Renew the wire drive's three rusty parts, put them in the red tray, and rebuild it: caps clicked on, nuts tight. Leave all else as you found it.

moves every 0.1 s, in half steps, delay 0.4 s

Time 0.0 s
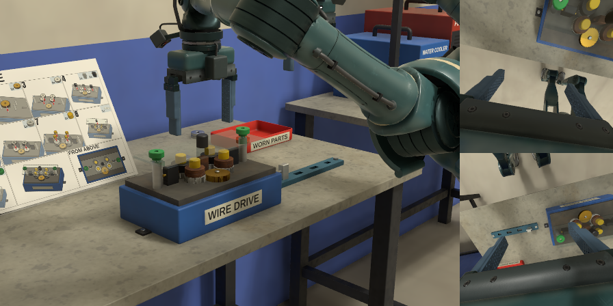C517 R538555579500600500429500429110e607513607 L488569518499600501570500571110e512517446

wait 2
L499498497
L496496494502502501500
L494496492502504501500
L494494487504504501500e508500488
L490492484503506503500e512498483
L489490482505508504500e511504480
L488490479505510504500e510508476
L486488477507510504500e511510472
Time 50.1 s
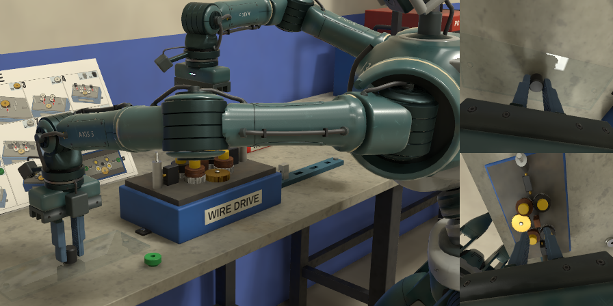C517 R485587566500600500429500570027e533531624 L431624506500600500570500571023e487554460

R500542500
R500524500
hold
hold
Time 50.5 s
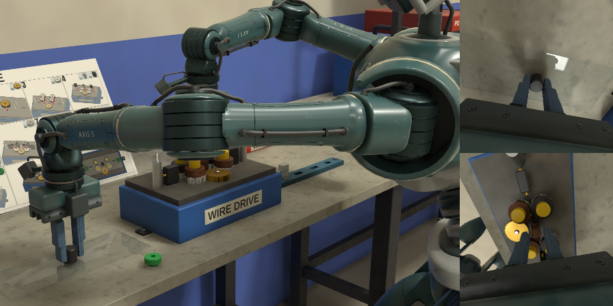C517 R485600567500600500429500571027e532537625 L431624506500600500570500571023e487554459

R500500500500500500473
hold
hold
hold
hold
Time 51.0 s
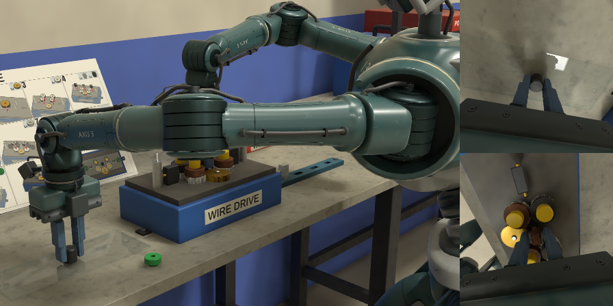C517 R485603567500600500429500571027e531538625 L431624506500600500570500571023e487554460

hold
hold
hold
R500484500 L500502500500500500515
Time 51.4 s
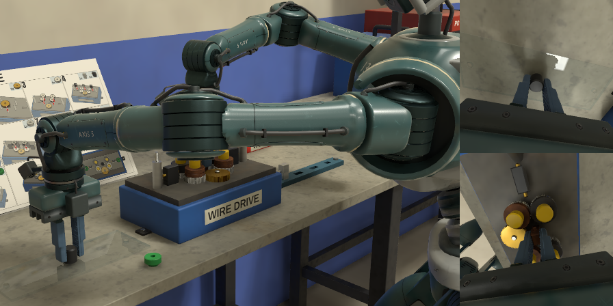C517 R485603567500600500429500571013e531538625 L431624506500600500570500571023e487554460

R500466500
R500444500
R501428509500504500500e513460498
R508428540500514500500
R515444576500526500500 L500494500
R521472603501534498500 L503474503
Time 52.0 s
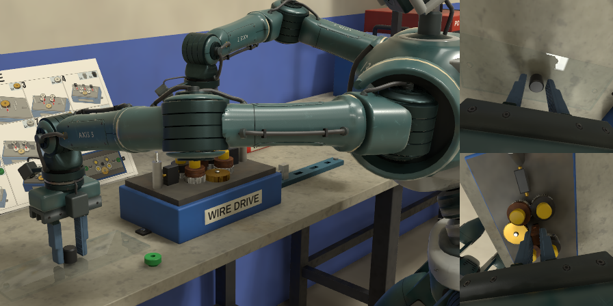C517 R485596567500600500429500571013e532535625 L430624506500600500570500571038e487554460

R522496614501538498500 L508448509500500500494
R524512617500540500500 L524430522
R522516614500540500500 L542420539
R522518616500540500500 L556422554e505456504
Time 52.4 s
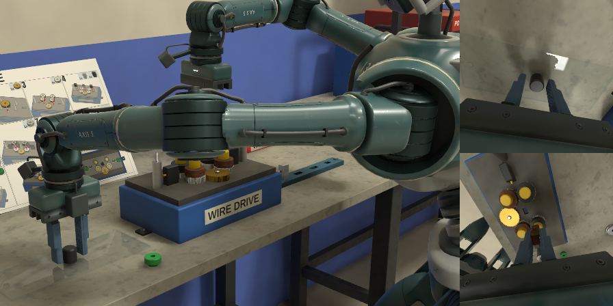C517 R488584581500600500443500582013e541529634 L431622507500600500570500571038e487553459

R522518614500540500500 L567428561e505454510
R524518617500540500500e564510544 L570432564
R522516616503540499500e559514538 L569434566
R520516614502540501500e555518532 L572442569
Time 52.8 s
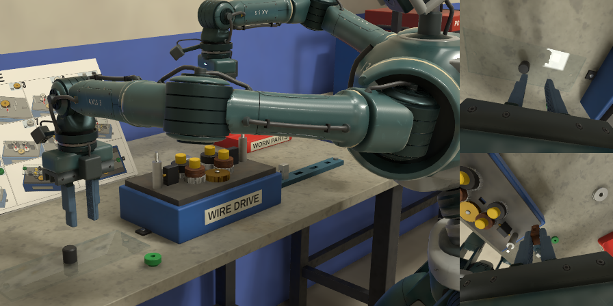C517 R493588607500600499470500595013e555533650 L439605514500600500570500571032e489545458

R522520614500538500500 L576450571
R522518616500540500500 L579458574
R522518616500540500500 L581468576
R522518616500540500500 L581482574e500476552
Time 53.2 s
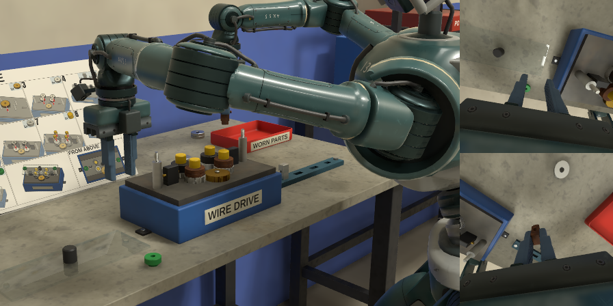C517 R498592633500600500501500600013e568537659 L455591529500600500570500571032e489537463

R522518616502540501500 L576490571e502478553
R522516616502538501500 L560496557e502486545
R522518616500538500500 L542500539
R519518611500538500500 L521500519
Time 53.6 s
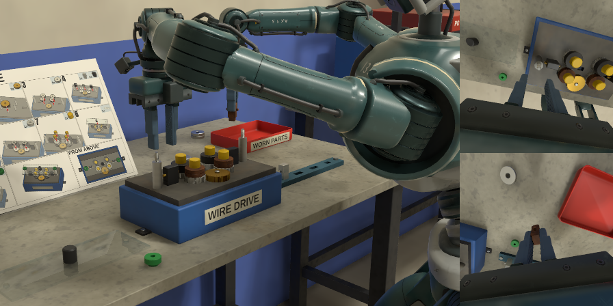C517 R503596659500600499531501595013e578542664 L473584546500600500570500571032e489531473

R519516605502536501500 L506500506
R515512585502528501500
R509506557502520501500
R502502528502510501500
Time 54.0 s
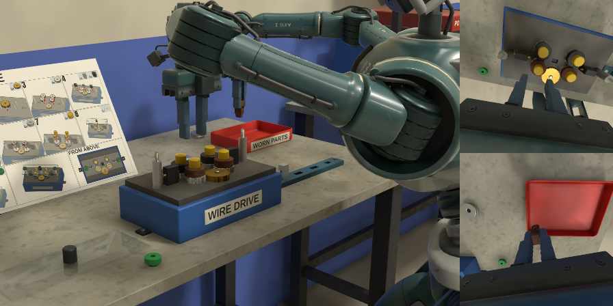C517 R508600684500600499558501582013e580545665 L482583555500600500570500571032e490529480

R499500508
hold
hold
R504526501 L498520499
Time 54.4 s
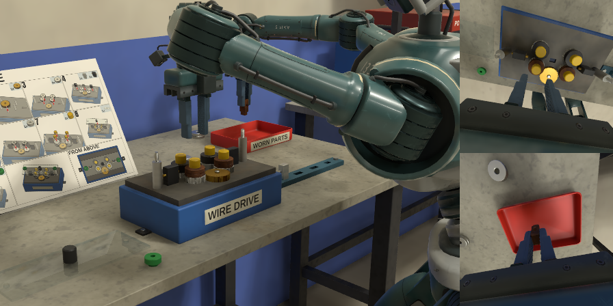C517 R511603698500600500570500571013e578547665 L482583555500600500570500571032e490529481

R509554505e505512504 L498540499
R509570505 L500552500
R504566501 L502552501
R500552500 L500546500
R500534500 L500536500
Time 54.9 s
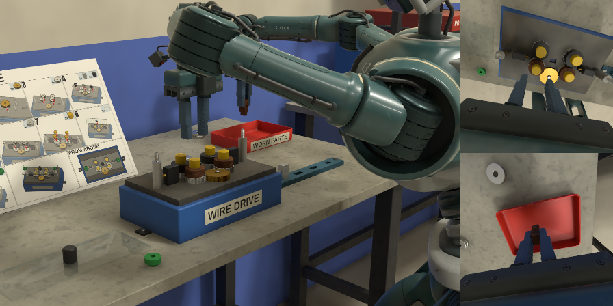C517 R512607698500600500570500571013e579548665 L482586555500600500570500571032e489531480

R500516500 L500520500
hold
L500500500
L500500500500500500477
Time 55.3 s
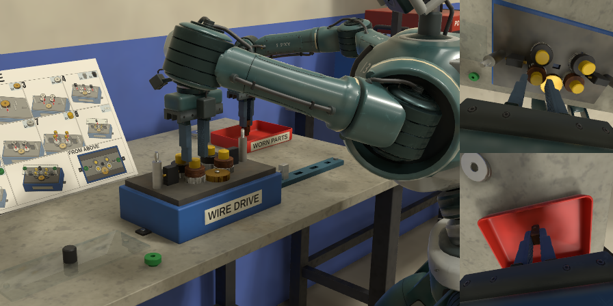C517 R512620699500600500570500571013e579552665 L482597555500600500570500571032e487536481

L500500500
hold
hold
hold
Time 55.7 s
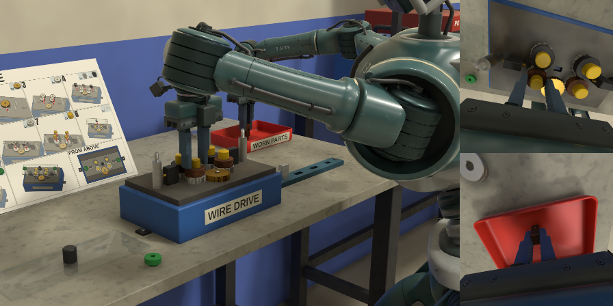C517 R512620699500600500570500571013e578552665 L482598555500600500570500571032e487536481

hold
R500502500500500500514
hold
hold
hold
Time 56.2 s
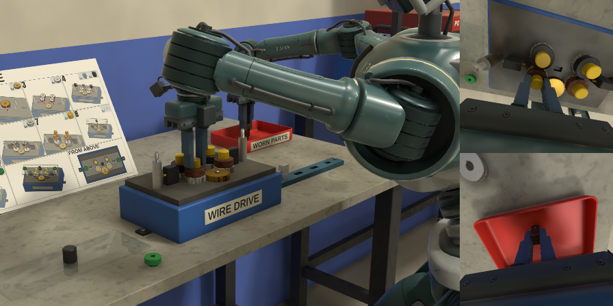C517 R512620699500600500570500571013e578552665 L482598555500600500570500571021e487536481

R501484496 L500494500
R503456490500496500500 L500486500e504486499
R508442463500482500500 L500472500
R515450421500460500500 L499466497
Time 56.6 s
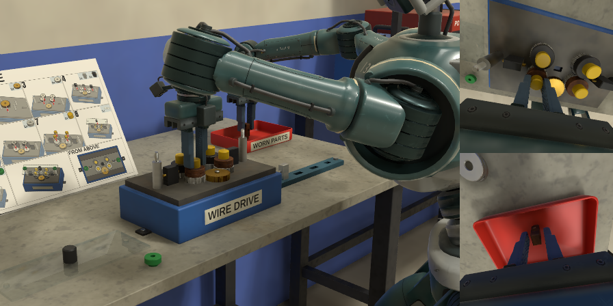C517 R512621699500600500570500571027e578552665 L482598555500600500570500571021e487536481

R523466390501446498500 L486456485
R525480376501440498500 L466444462
R524488371498438499500 L444448438
R525492369498436499500e525496502 L426468417e508498435
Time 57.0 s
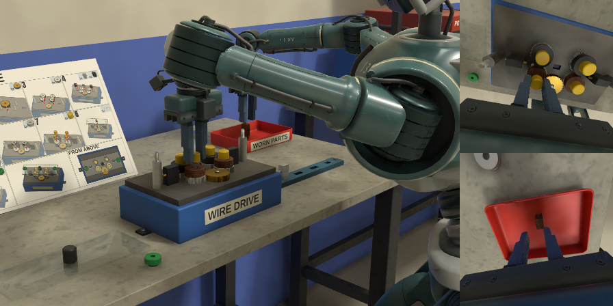C517 R514611690500600500558500581027e585549667 L482593555500600500570500571021e488533480

R527494370498436499500e515492500 L417484406e509506433
R527492370498436499500 L417490406e509512440
R527494370499436497500 L428492418e508510454
R527494370499436497500 L445494436e508504469
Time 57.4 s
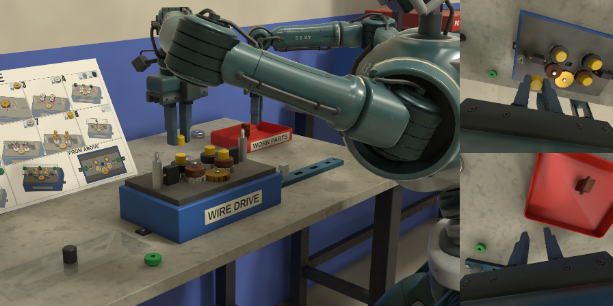C517 R519607662500600501515499599027e594549667 L471583542500600500570500571021e490531470

R526494372498436499500 L464496461e503504484
R526492374498438499500 L484498484
R522494392499446497500
R516496417499458497500
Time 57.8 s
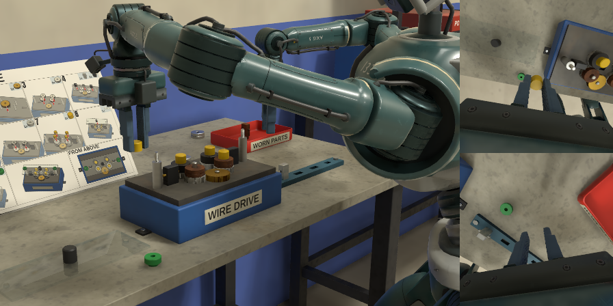C517 R525605634500600501467499595027e592546667 L455581524500600500570499571021e492533459

R511498447498474499500
R505500477
R502500494498498499500
hold
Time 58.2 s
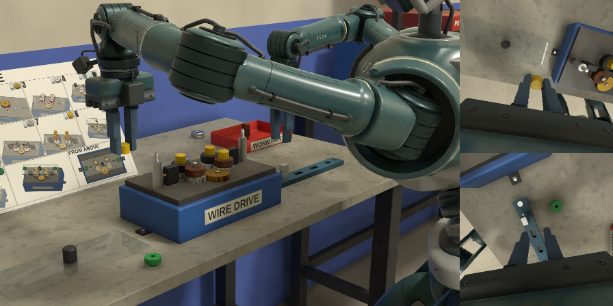C517 R529604611500600501433499574027e581542664 L453581522500600500570500571021e492534458

R498500499
R498514499
R499536502
R499552502
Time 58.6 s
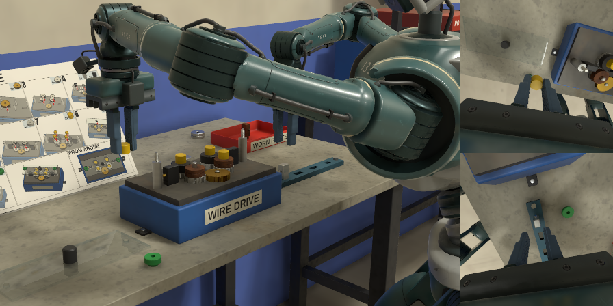C517 R530603608500600500429500571027e579541664 L453581522500600500570500571021e492534458

R499556502e493516502
R500552500e490514499
R500544500e490516499
R500532500e497512503
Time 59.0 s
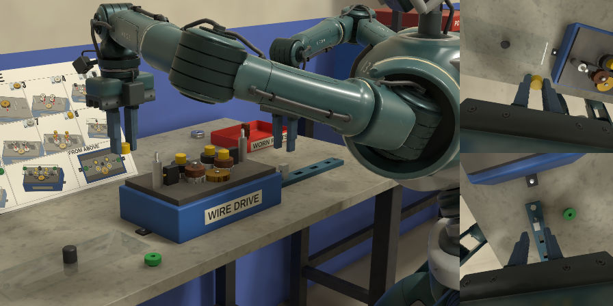C517 R530610608500600500429500571027e578544664 L453581522500600500570500571021e492534458

R500516500
hold
hold
R500498500500500500473
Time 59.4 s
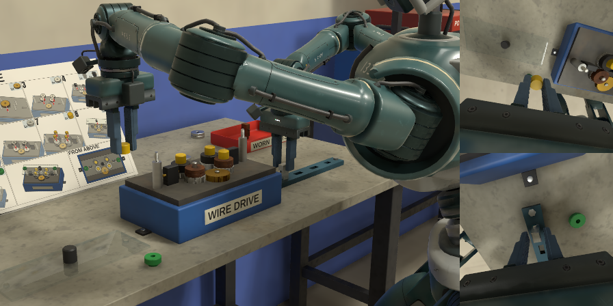C517 R530620608500600500429500571027e576547664 L453581522500600500570500571021e492534458

hold
hold
hold
hold
hold
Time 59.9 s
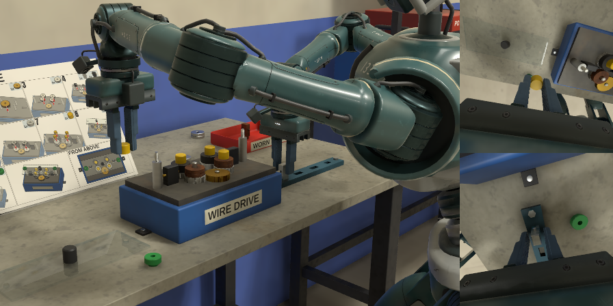C517 R530621608500600500429500571022e576547664 L453581522500600500570500571021e492534458

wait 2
R500484500
R498466499
R496442494
R489424488
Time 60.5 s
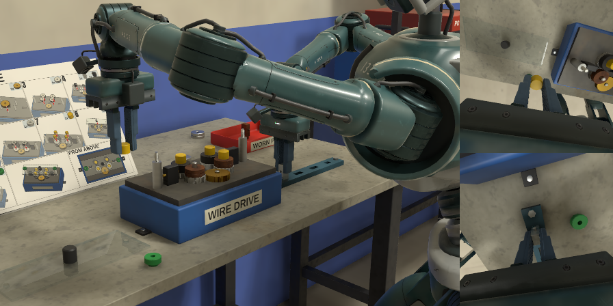C517 R530621608500600500429500571013e576547664 L453581522500600500570500571021e492534458

R471412474e471452480
R453406458e448442466
R443406448e436442456
R440408443e436446450
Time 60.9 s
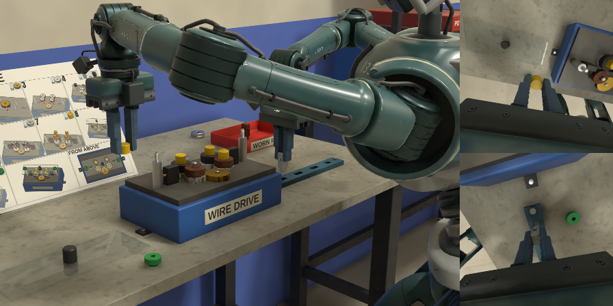C517 R529609607500600500429500571013e577543664 L453581522500600500570500571021e492534458

R435416439e436450444
R430428436
R422462429
R416498423
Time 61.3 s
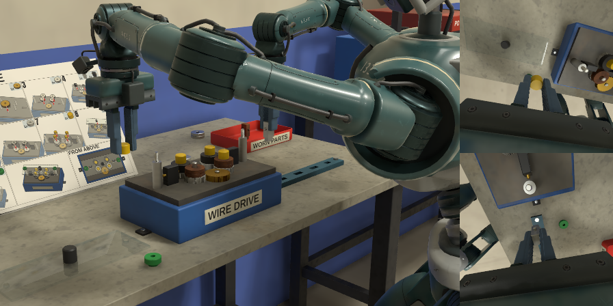C517 R517588596500600500429500571013e564530654 L453581522500600500570500571021e492534458

R414520422
R419528426
R435526441
R452518459e468506450
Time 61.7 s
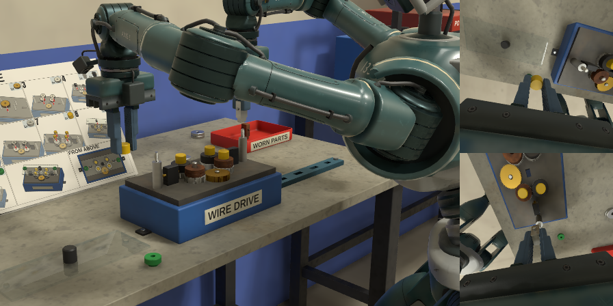C517 R500579580501600500429501571013e547524638 L453581522500600500570500571021e492534458

R474510481
hold
hold
hold
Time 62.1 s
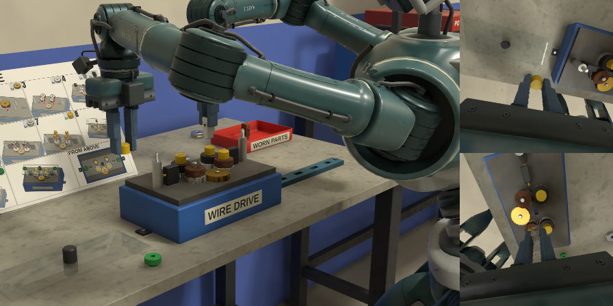C517 R486584567501600500429501571013e535527623 L453581522500600500570500571021e492534458

R500526500
R500550500
R499562502
R500560500
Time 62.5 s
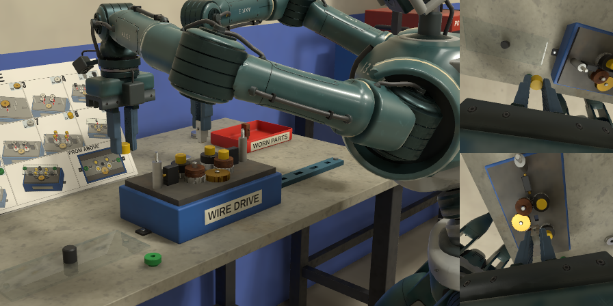C517 R485584566500600500429500571013e535527622 L453581522500600500570500571021e492534458

R500548500
R500534500
R500526500
R502522501
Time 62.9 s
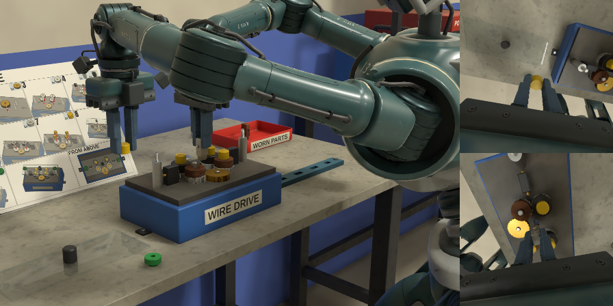C517 R485597566500600500429500571013e533532623 L453581522500600500570500571021e492534458

R500514500
hold
hold
R500500500
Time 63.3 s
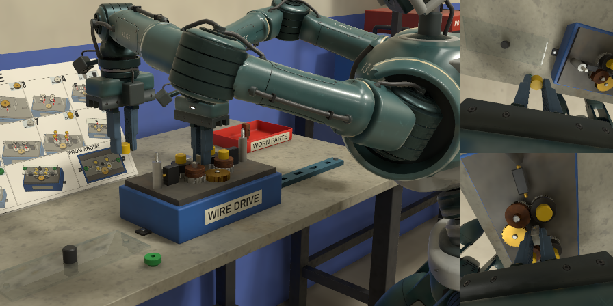C517 R485603566500600500429500571013e532536624 L453581522500600500570500571021e492534458

hold
hold
hold
R500500500500500500514
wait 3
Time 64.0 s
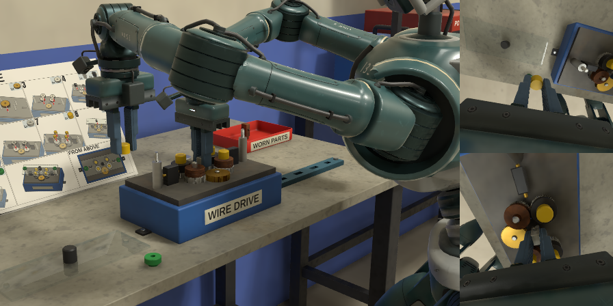C517 R485603566500600500429500571013e532536624 L453581522500600500570500571021e492534458

hold
R498482499500494500500
R499458497500486500520
R497446491500460500500
R495448484500430500500
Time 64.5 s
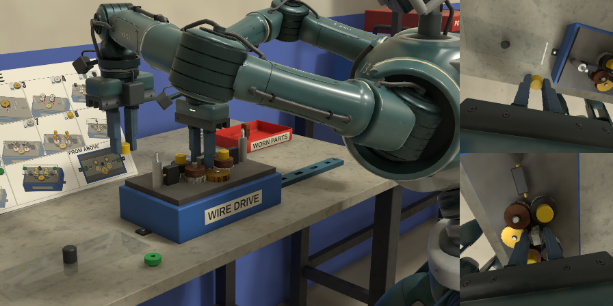C517 R485603566500600500429500571027e532536624 L453581522500600500570500571021e492534458

R494462479502414501500
R495476477502410501500
R494488479500410500500
R492494479500408500500e489508482
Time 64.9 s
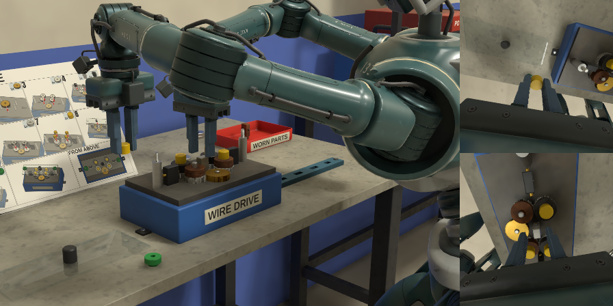C517 R484594565500600500415500553042e532533622 L453581522500600500570500571021e492534458

R492494479500410500500e491506482
R494496479500416500500e491508482
R494496486500432500500
R497498489500450500500
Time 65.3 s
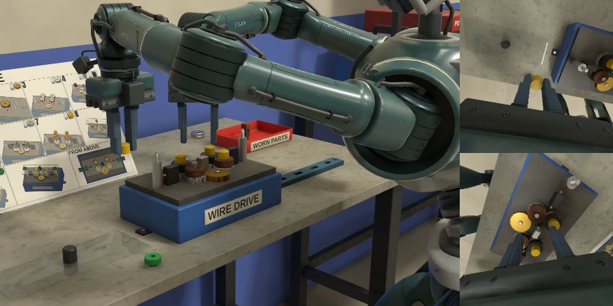C517 R483589560500600500401500488047e530534618 L453581522500600500570500571021e492534458

R498498493500472500500
hold
hold
R502522501500500500500
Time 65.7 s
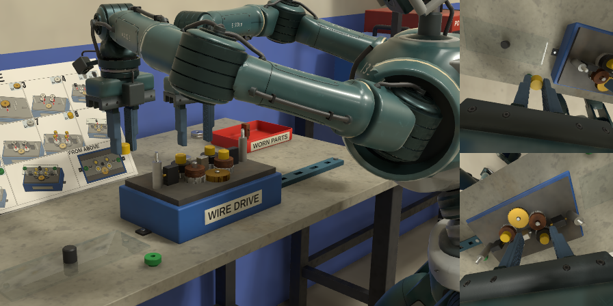C517 R482588557500600500423500436047e528536615 L453581522500600500570500571021e492534458

R502544501
R500552500
R500550500
R500544500
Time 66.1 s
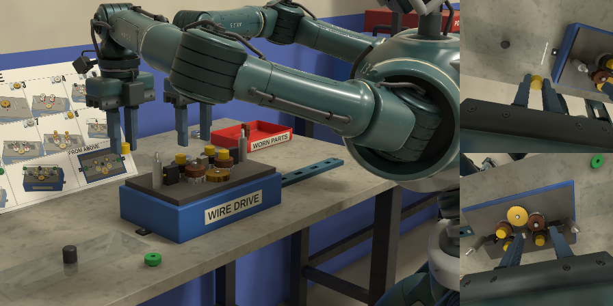C517 R481589556500600500429500430047e527537615 L453581522500600500570500571021e492534458

R500538500
R500522500
hold
R500500500
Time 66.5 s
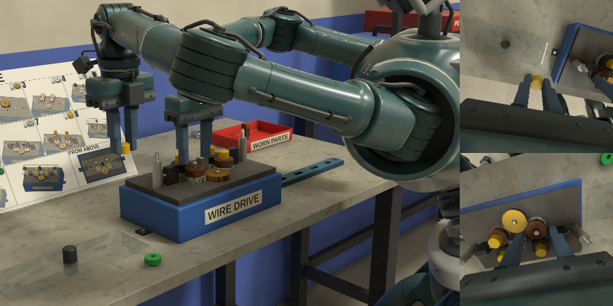C517 R482600556500600500429500429047e526542616 L453581522500600500570500571021e492534458

R500500500500498500479
hold
hold
hold
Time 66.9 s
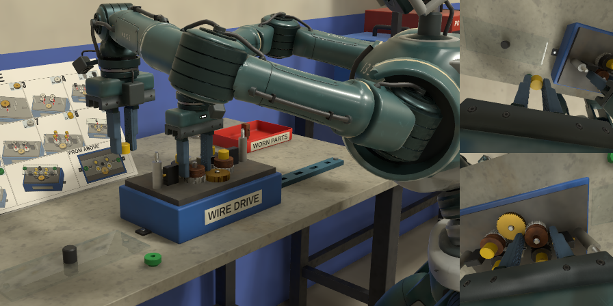C517 R482604556500600500429500430047e526544616 L453581522500600500570500571021e492534458

hold
hold
R500478500
R501452503
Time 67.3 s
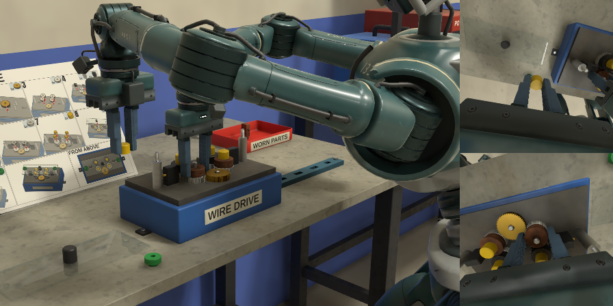C517 R482604556500600500430500429039e526544616 L453581522500600500570500571021e492534458

R503434509
R507430525
R514452561
R523482600
R529504619e554502595
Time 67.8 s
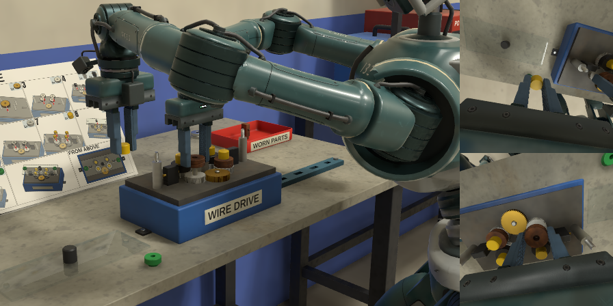C517 R482595557500600500430500429039e527540616 L453581522500600500570500571021e492534458

R531514621500500500500e562506593
R529518619e565516586
R529520620e566520576
R529520620e570520569
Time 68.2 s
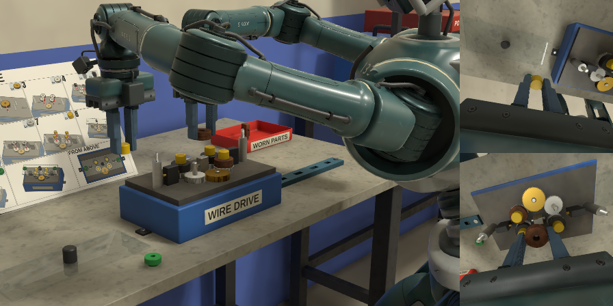C517 R486589576500600500430500429039e536538632 L453581522500600500570500571021e492534458

R527520620e573520561
R527520618e571520552
R527520618e573520547
R529520619e571522540
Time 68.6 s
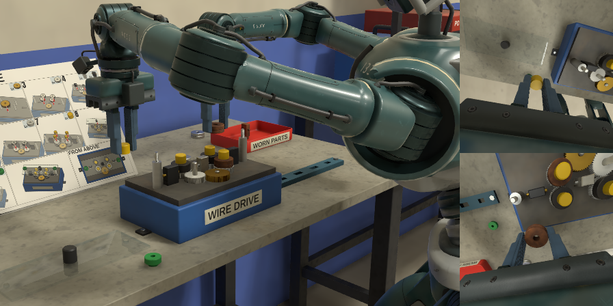C517 R493594603500600500430500429039e551542650 L453581522500600500570500571021e492534458

R529522619e567520532
R527522620e565516525
R527520620
R527520620
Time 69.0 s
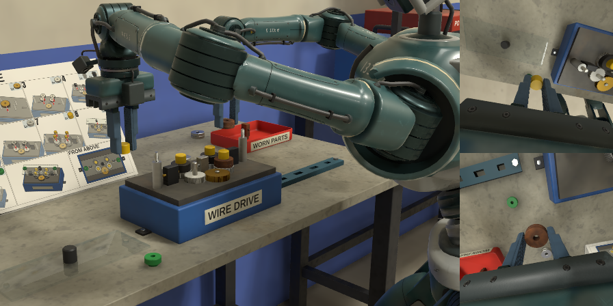C517 R499599629500600500430500429039e567546661 L453581522500600500570500571021e492534458

R527520620
R525520617
R523520610501500503500
R520516588
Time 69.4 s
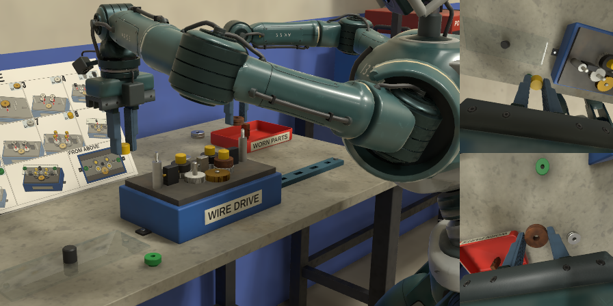C517 R506604656500600500430500429039e580550666 L453581522500600500570500571021e492534458

R514510561e506500502
R507504532e500492500
Re500496500
hold
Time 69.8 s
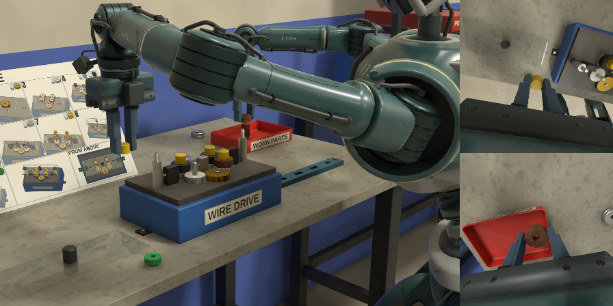C517 R511608679500600499430499429039e585554667 L453581522500600500570500571021e492534458

hold
R499526497
R499554496
R499570497
